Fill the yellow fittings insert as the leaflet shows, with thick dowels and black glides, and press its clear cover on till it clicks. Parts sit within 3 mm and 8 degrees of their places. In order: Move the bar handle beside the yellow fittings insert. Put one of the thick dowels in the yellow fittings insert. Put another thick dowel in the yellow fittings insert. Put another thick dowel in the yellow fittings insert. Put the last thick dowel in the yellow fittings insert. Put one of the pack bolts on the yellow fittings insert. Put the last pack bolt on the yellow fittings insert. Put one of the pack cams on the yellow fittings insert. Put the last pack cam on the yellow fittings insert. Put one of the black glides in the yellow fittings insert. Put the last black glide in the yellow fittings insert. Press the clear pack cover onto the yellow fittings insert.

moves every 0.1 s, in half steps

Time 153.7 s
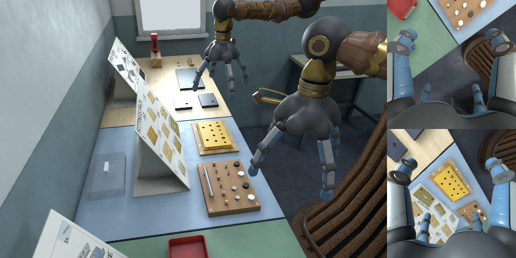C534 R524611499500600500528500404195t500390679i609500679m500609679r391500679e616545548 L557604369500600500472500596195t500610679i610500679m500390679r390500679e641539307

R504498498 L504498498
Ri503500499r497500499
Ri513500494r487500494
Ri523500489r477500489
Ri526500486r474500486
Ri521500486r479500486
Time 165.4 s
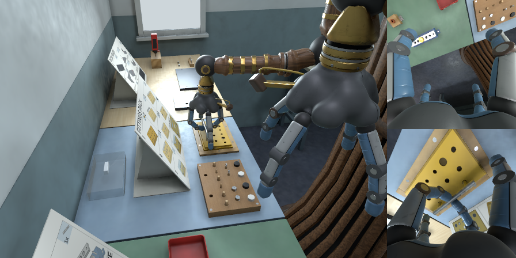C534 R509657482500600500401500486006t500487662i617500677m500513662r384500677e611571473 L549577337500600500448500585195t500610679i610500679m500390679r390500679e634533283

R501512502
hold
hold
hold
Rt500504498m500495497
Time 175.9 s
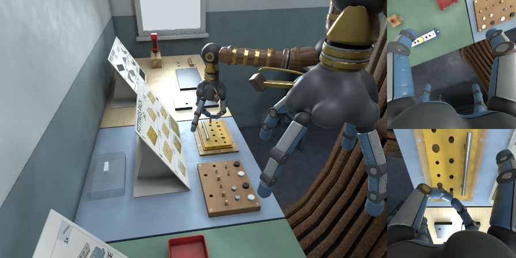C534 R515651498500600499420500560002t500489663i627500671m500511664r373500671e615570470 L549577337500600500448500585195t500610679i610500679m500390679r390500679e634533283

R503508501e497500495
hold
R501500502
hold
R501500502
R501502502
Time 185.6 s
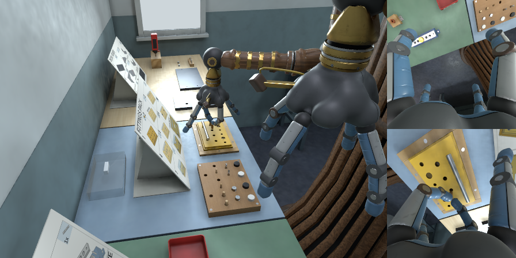C534 R516652488500600500453500588002t500490663i629500671m500511664r364500666e617570467 L549577337500600500448500585195t500610679i610500679m500390679r390500679e634533283

hold
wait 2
R502504499
R500508500
R500508500
R501506502
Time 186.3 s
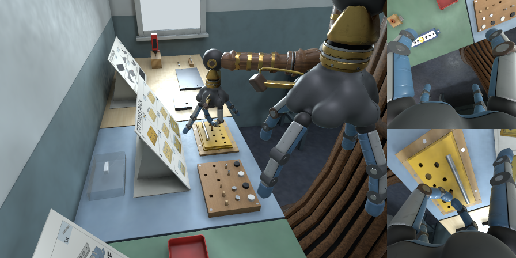C534 R516653488500600500453500588002t500490663i629500671m500511664r364500666e617570467 L549577337500600500448500585195t500610679i610500679m500390679r390500679e634533283

R503508501
R501512502
R501514502
R503514503
R503512503
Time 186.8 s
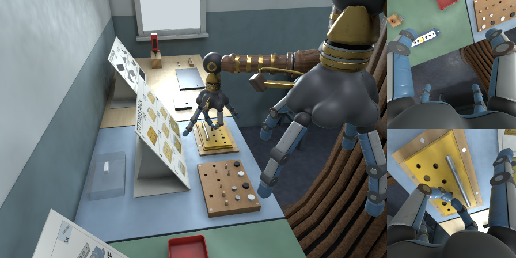C534 R516657488500600500453500588002t500490663i629500671m500511664r364500666e617570467 L549577337500600500448500585195t500610679i610500679m500390679r390500679e634533283

R503512501
hold
hold
hold
Rt500502499i503500498m500497498
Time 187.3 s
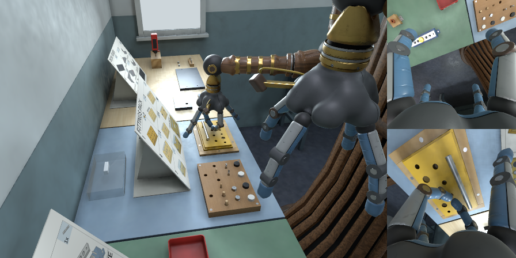C534 R516658488500600500453500588002t500490663i629500671m500511664r364500666e617570467 L549577337500600500448500585195t500610679i610500679m500390679r390500679e634533283

Rt500500499i501500500m500499500
Rt500499500m500501500
Rt500498500m500502500
Rt500497500i499500501m500503500
Rt500495500i506500496m500505500r496500497
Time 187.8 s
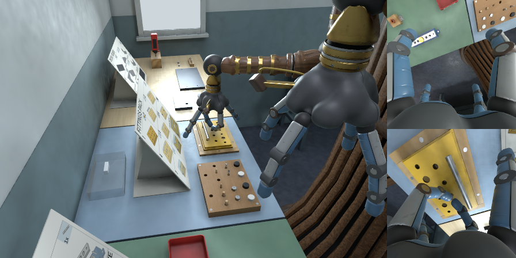C534 R516658488500600500453500588006t500488663i630500670m500513664r364500666e617570467 L549577337500600500448500585195t500610679i610500679m500390679r390500679e634533283

Ri511500492r493500494
Ri509500493r493500494
Ri507500495m500500499
Rt500500499i507500494r495500496
Ri506500495
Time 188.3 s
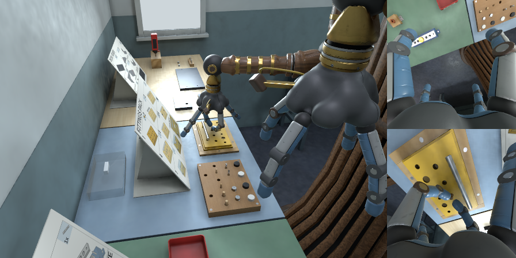C534 R516658488500600500453500588013t500484663i642500661m500516663r360500663e617570467 L549577337500600500448500585195t500610679i610500679m500390679r390500679e634533283

R501496502i504500496r495500496
R501490502r496500496
R501480502
R501472493e501500488
R503464472498498501500
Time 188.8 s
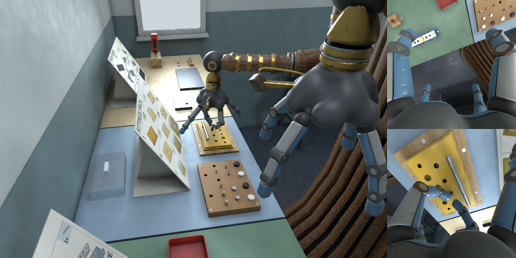C534 R516654487500600500453500588013t500484663i646500658m500516663r355500658e617570466 L549577337500600500447500585195t500610679i610500679m500390679r390500679e634533283

R504468447
R503478424500496500500
R504490408500494500500
R504496403500494500500
R503498402500496500500
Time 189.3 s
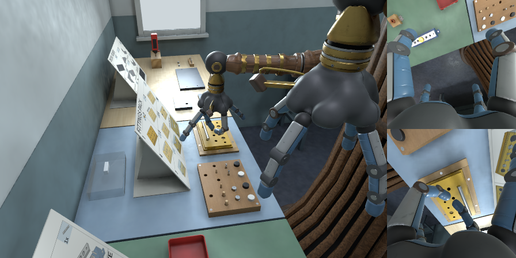C534 R517649466500600500449500586013t500484663i646500658m500516663r354500658e621569462 L549577336500600500448500585195t500610679i610500679m500390679r390500679e633533283

R503500402500496500500e498498496
R504500403498494501500e493500499
R504498403498494501500e487502506
R503498402498494501500
R505498401
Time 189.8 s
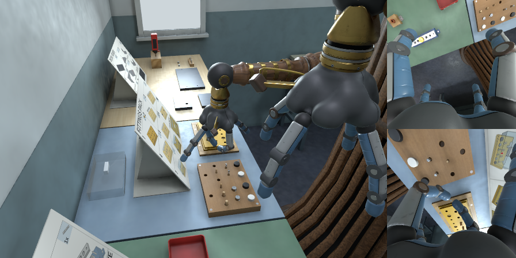C534 R518649438500600501445499584013t500484663i646500658m500516663r354500658e619569463 L549577336500600500448500585195t500610679i610500679m500390679r390500679e633533283

R504498408498496501500
R503500420496494500500
R502500428496494500500
R502498437
R504500446497496499500e406492574
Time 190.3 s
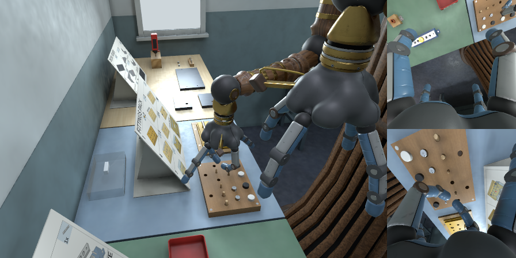C534 R519649415499600501442499581013t500484663i646500658m500516663r354500658e603570477 L549577337500600500448500585195t500610679i610500679m500390679r390500679e633533283

R504500447e402486560
R504500446496496500500e400480541
R503504439e398474523
R502510437496496500500e404470502
R501520449e432476487
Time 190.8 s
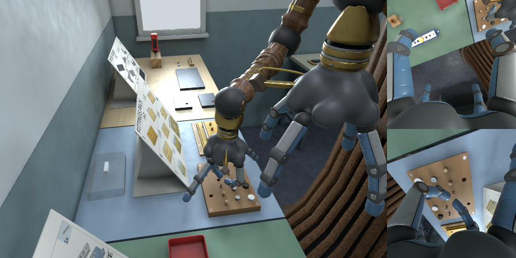C534 R520651399499600501439498580013t500484663i646500658m500516663r354500658e576565485 L549577337500600500448500585195t500610679i610500679m500390679r390500679e634533283

R499526465
R500524485
R501520497
R502516504
R502510504
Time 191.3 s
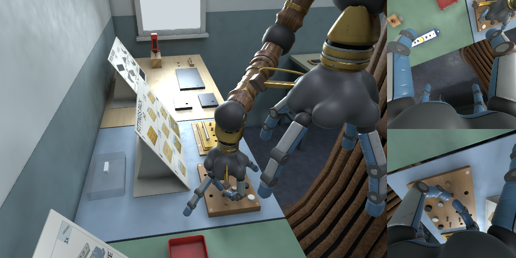C534 R520658394499600500439500579013t500484663i646500658m500516663r354500658e572563482 L549577337500600500448500585195t500610679i610500679m500390679r390500679e634533283

R499504503
hold
hold
hold
Rt500504500m500496500
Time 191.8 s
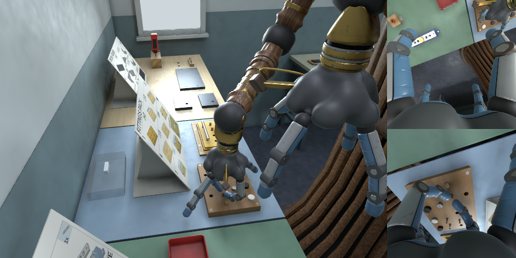C534 R519658394499600500439500579012t500484663i646500658m500516663r354500658e572563482 L549577336500600500447500585195t500610679i610500679m500390679r390500679e634533283

Rt500505500m500495500
Rt500505500m500495500
Rt500505500m500495500
Rt500505500m500495500
Rt500501499i499500501m500498498r501500501
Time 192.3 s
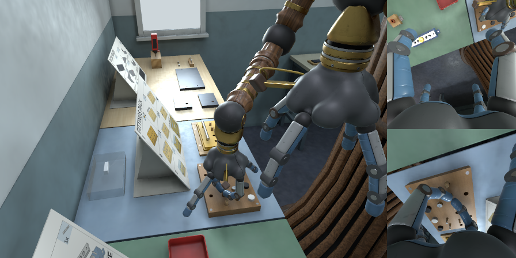C534 R519658394499600500439500579002t500490664i646500658m500512664r354500658e572563482 L549577337500600500448500585195t500610679i610500679m500390679r390500679e634533283

R502500504t500502497i494500505m500495495r506500505
Ri492500506r508500506
Rt500504497i492500506m500494496r508500506
Ri492500506r507500506
hold
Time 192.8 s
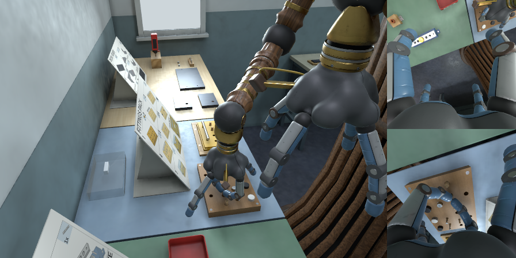C534 R519658394499600500439500579003t500489663i635500666m500511663r364500665e572563482 L549577337500600500448500585195t500610679i610500679m500390679r390500679e634533283

Ri494500504r508500505
R502496504i493500504r505500503
R502486504i494500504r504500503
R501476502i496500503r504500502
R503466501
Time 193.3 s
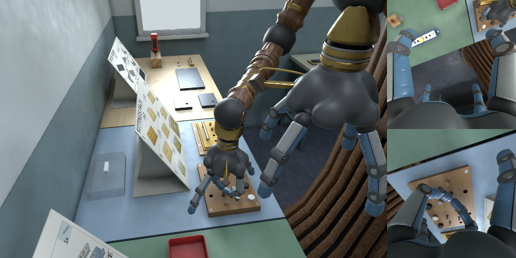C534 R519655394499600499439500579003t500489663i627500671m500512664r372500671e573563482 L549577337500600500448500585195t500610679i610500679m500390679r390500679e634533283

R502458510e497500512
R502456539e528512518
R501462564501504497500e574524508
R500478572e599528485
R501492574502504499500e605524465
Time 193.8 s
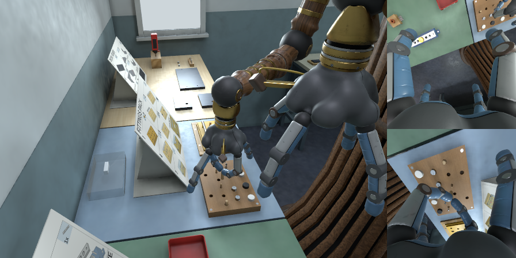C534 R519646405500600498440502580003t500489663i627500672m500512664r374500671e589568484 L549577337500600501448500585195t500610679i610500679m500390679r390500679e634533283

R503498573503506501500e606516447
R502500576e594508437
R502502581504504500500e577500443
R502504590504506500500e560496453
R502504600503506501500e548496465
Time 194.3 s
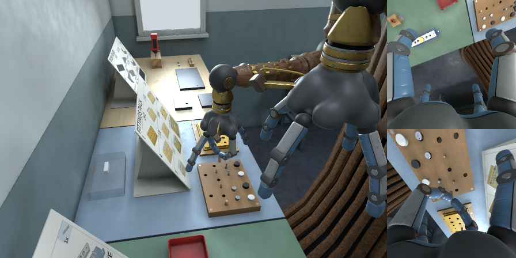C534 R518646428500600498444502583003t500489663i627500672m500512664r374500671e615570467 L549577336500600501447500585195t500610679i610500679m500390679r390500679e634533283

R503502607503506501500e535496475
R502502605504506500500e522496486
R502504605504506500500e510498493
R500504606502506499500e504500498
R499502599502504499500
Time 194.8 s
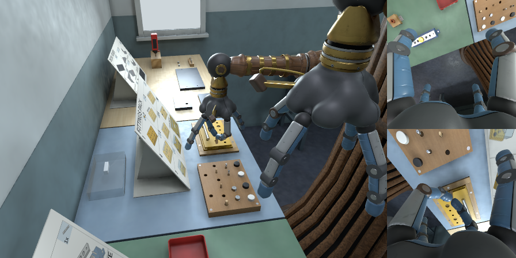C534 R518646454500600499449501586003t500489663i627500672m500512664r374500671e622569462 L549577337500600500448500585195t500610679i610500679m500390679r390500679e633533283

R499502593502504499500
R501504583502506499500
R500506572
R500512557502502499500
R500516544502502499500
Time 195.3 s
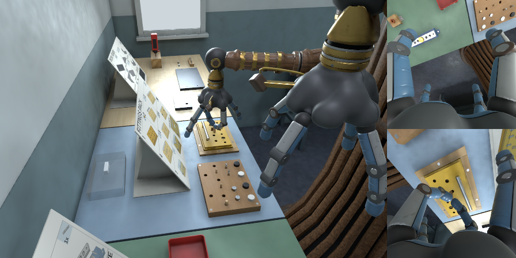C534 R517649476501600499452501588003t500489663i627500672m500512664r374500671e620569464 L549577337500600500447500585195t500610679i610500679m500390679r390500679e634533283

R501518526
R502518510
R503512503
hold
hold
R500502500
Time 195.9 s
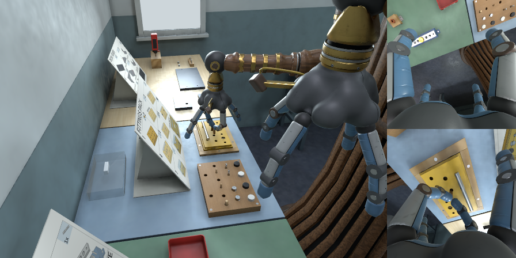C534 R518652478501600500452501588003t500489663i627500672m500512664r374500671e620570465 L549577337500600500448500585195t500610679i610500679m500390679r390500679e634533283

R498506501
R498508501
R501508502
R503510501
R503512501
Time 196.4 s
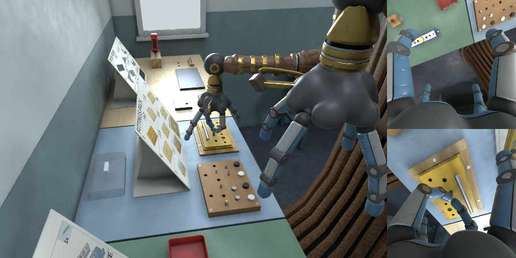C534 R517654478501600500452501588003t500489663i627500672m500512664r374500671e619570466 L549577337500600500448500585195t500610679i610500679m500390679r390500679e634533283

R501512502
R502512504
R503512503
R503512501
hold
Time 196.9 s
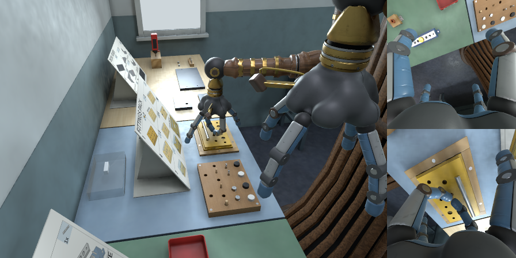C534 R517658478501600500452501588003t500489663i627500672m500512664r374500671e619570466 L549577337500600500448500585195t500610679i610500679m500390679r390500679e634533283

R501502502
hold
hold
Rt500502498m500495497
Rt500501499m500498499
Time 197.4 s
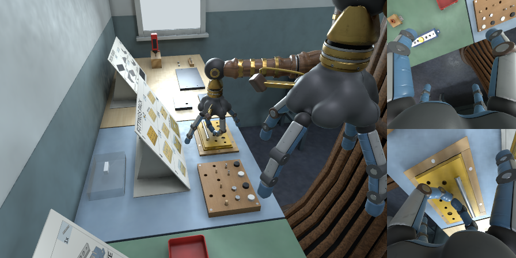C534 R517658478501600500452501588003t500489663i627500672m500511664r374500671e619570466 L549577337500600500448500585195t500610679i610500679m500390679r390500679e634533283

Rt500499500m500501500
Rt500499500m500502500
Rt500498500m500503500
Rt500496500i503500498m500504500r496500498
Rt500496500i511500493m500504500r489500493
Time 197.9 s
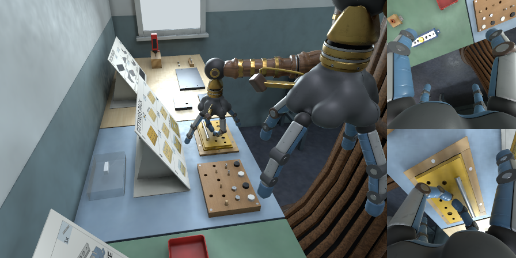C534 R517658478501600500452501588009t500486663i628500671m500515663r372500670e619570466 L549577337500600500448500585195t500610679i610500679m500390679r390500679e634533283

Ri514500490r485500490
Ri513500490m500501500r488500491
Ri509500493r491500493
Ri506500495
R502496504r496500497
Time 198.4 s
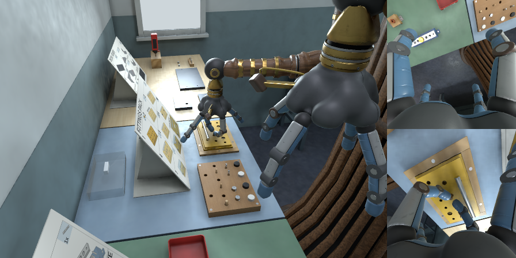C534 R517658478501600500452501588013t500484663i645500659m500516663r355500659e619570466 L549577337500600500448500585195t500610679i610500679m500390679r390500679e634533283

R502494504
R503486501i503500497
R501476497
R502466481
R504462461500502500500i505500496e507498486
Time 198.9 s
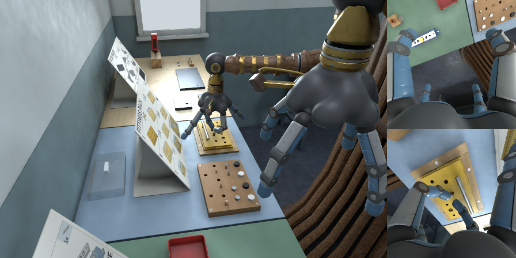C534 R518652475500600500452500588013t500484663i643500660m500516663r354500658e620570465 L549577337500600500448500585195t500610679i610500679m500390679r390500679e634533283

R503472435e506496484
R503482415i502500498
R504490403
R503494402
R503496402
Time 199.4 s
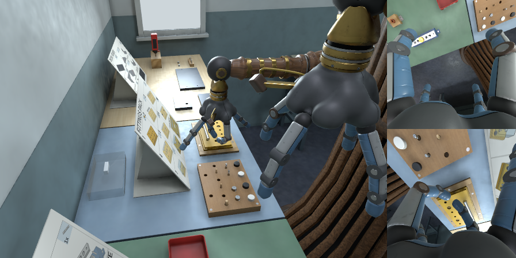C534 R518648450501600501453500588013t500484663i646500658m500516663r354500658e621569462 L549577336500600500447500585195t500610679i610500679m500390679r390500679e634533283

R504496403
R505494401e481504507
R503494402e471504513
R503496402e458506533
R503496406496500502500e437506555
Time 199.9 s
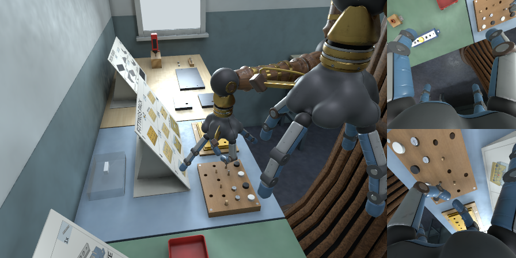C534 R520647422500600501453499588013t500484663i646500658m500516663r354500658e614570467 L549577336500600500448500585195t500610679i610500679m500390679r390500679e633533283

R503496421
R504496437
R504498446
R504498441e392480547
R502496433e381472533
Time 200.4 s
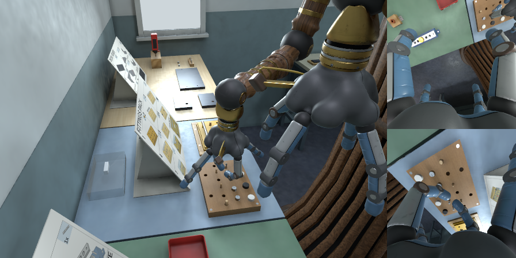C534 R520647404499600501453498588013t500484663i646500658m500516663r354500658e589568483 L549577337500600500448500585195t500610679i610500679m500390679r390500679e633533283

R501498429e386466511
R502506427e410470482
R501516431e437476463
R503528448496500500500e461484463
R502536471
